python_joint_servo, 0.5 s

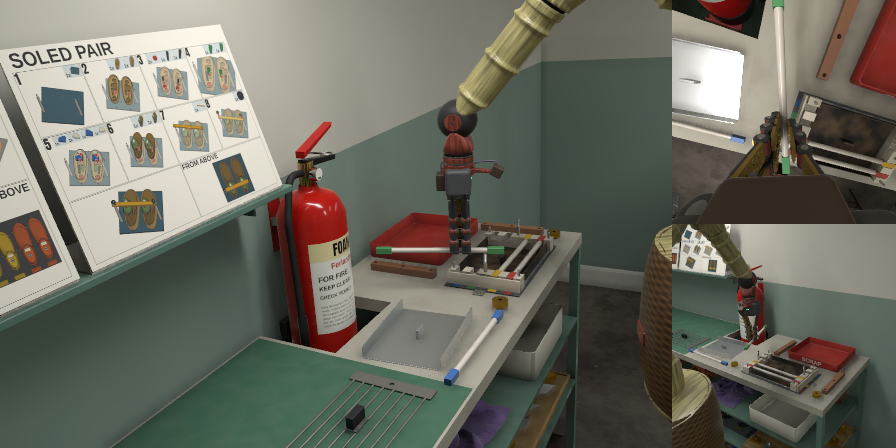R joints 10 12 33 96 -1 39 -11, 558 -94 120, 1 -1 -100, 2 -100 1, 11. Torso joints 210. Base. Camera 462 1263 645, 25 -91 -32, -97 -23 -9
arm.servo_j([0.174, 0.207, 0.571, 1.667, -0.013, 0.682, -0.185])
arm.gripper.move(0.011)
torso.move(0.210)
base.move(0.000, 0.000, 0.000)

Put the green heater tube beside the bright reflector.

arm.servo_j([0.048, 0.351, 0.616, 1.587, 0.004, 0.576, 0.270])
arm.gripper.move(0.007)
